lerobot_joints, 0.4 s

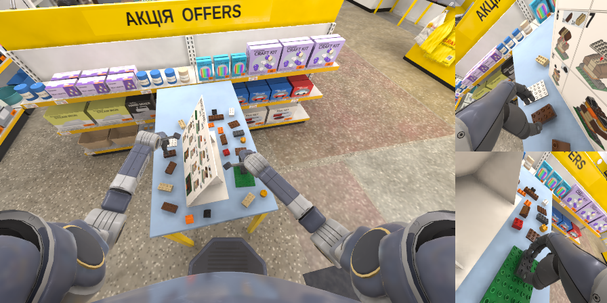R joints 39 21 -78 84 -2 -58 39, 496 -75 806, 0 0 -100, 100 9 0, 35, tips 15 23 124, 24 73 125, 6 73 125, -10 40 63, -22 39 56. L joints 46 34 -59 67 12 -53 29, 591 313 823, 1 0 -100, -96 -28 -1, 46, tips 15 -16 125, 24 -78 125, 6 -77 125, -10 -40 66, -21 -39 60. Torso joints 665. Base. Head 0 56. Camera 105 1 1514, 56 0 -83, 0 -100 0
{"right_j1.pos": 38.9, "right_j2.pos": 21.0, "right_j3.pos": -78.0, "right_j4.pos": 83.7, "right_j5.pos": -1.8, "right_j6.pos": -57.8, "right_j7.pos": 39.1, "right_grip.pos": 36, "right_thumb_x.pos": 15.3, "right_thumb_y.pos": 22.8, "right_thumb_z.pos": 124.0, "right_index_x.pos": 23.5, "right_index_y.pos": 72.7, "right_index_z.pos": 124.9, "right_middle_x.pos": 6.3, "right_middle_y.pos": 72.6, "right_middle_z.pos": 124.9, "right_ring_x.pos": -9.6, "right_ring_y.pos": 39.5, "right_ring_z.pos": 62.5, "right_little_x.pos": -21.6, "right_little_y.pos": 39.1, "right_little_z.pos": 56.1, "left_j1.pos": 46.4, "left_j2.pos": 33.6, "left_j3.pos": -58.9, "left_j4.pos": 67.5, "left_j5.pos": 11.5, "left_j6.pos": -52.7, "left_j7.pos": 28.6, "left_grip.pos": 48, "left_thumb_x.pos": 14.9, "left_thumb_y.pos": -16.2, "left_thumb_z.pos": 124.8, "left_index_x.pos": 23.5, "left_index_y.pos": -77.6, "left_index_z.pos": 125.4, "left_middle_x.pos": 5.8, "left_middle_y.pos": -77.5, "left_middle_z.pos": 125.2, "left_ring_x.pos": -9.9, "left_ring_y.pos": -40.1, "left_ring_z.pos": 66.0, "left_little_x.pos": -21.0, "left_little_y.pos": -38.9, "left_little_z.pos": 59.7, "t1.pos": 664.8, "forward.pos": 0.0, "left.pos": 0.0, "turn_left.pos": 0.0, "pan.pos": 0.1, "tilt.pos": 56.0}

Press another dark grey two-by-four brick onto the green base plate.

{"right_j1.pos": 38.8, "right_j2.pos": 21.9, "right_j3.pos": -77.9, "right_j4.pos": 85.8, "right_j5.pos": -0.8, "right_j6.pos": -60.1, "right_j7.pos": 38.8, "right_grip.pos": 41, "right_thumb_x.pos": 15.2, "right_thumb_y.pos": 19.7, "right_thumb_z.pos": 124.3, "right_index_x.pos": 23.5, "right_index_y.pos": 73.0, "right_index_z.pos": 124.9, "right_middle_x.pos": 6.3, "right_middle_y.pos": 73.1, "right_middle_z.pos": 125.0, "right_ring_x.pos": -9.6, "right_ring_y.pos": 40.0, "right_ring_z.pos": 65.7, "right_little_x.pos": -21.6, "right_little_y.pos": 39.2, "right_little_z.pos": 57.9, "left_j1.pos": 46.4, "left_j2.pos": 33.6, "left_j3.pos": -59.0, "left_j4.pos": 67.3, "left_j5.pos": 11.5, "left_j6.pos": -52.6, "left_j7.pos": 28.6, "left_grip.pos": 49, "left_thumb_x.pos": 14.8, "left_thumb_y.pos": -15.9, "left_thumb_z.pos": 124.8, "left_index_x.pos": 24.2, "left_index_y.pos": -77.8, "left_index_z.pos": 125.1, "left_middle_x.pos": 5.8, "left_middle_y.pos": -77.6, "left_middle_z.pos": 125.3, "left_ring_x.pos": -10.0, "left_ring_y.pos": -39.5, "left_ring_z.pos": 65.9, "left_little_x.pos": -20.6, "left_little_y.pos": -38.8, "left_little_z.pos": 59.8, "t1.pos": 665.3, "forward.pos": 0.0, "left.pos": 0.0, "turn_left.pos": 0.0, "pan.pos": 0.1, "tilt.pos": 55.9}
